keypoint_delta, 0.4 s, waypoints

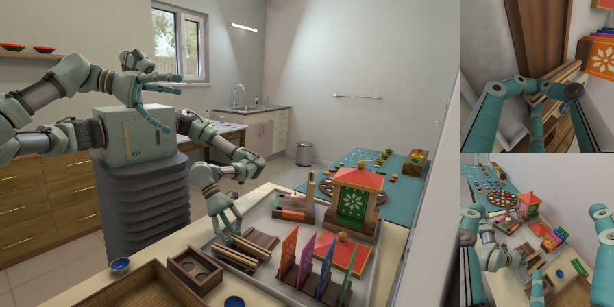R -154 57 664, 95 28 13, 6 23 -97, 142, tips 0 -82 147, 71 41 147, -71 41 147. L 25 487 671, 53 71 -47, 79 -61 -4, 11, tips 0 4 144, 6 -4 141, -25 -16 146. Base. Camera 521, 0 30 96, 100 -1 0

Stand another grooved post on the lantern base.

R500500500500500500500500500 L505455503500502500493506503t500479484i480512484m533521479 B500500500
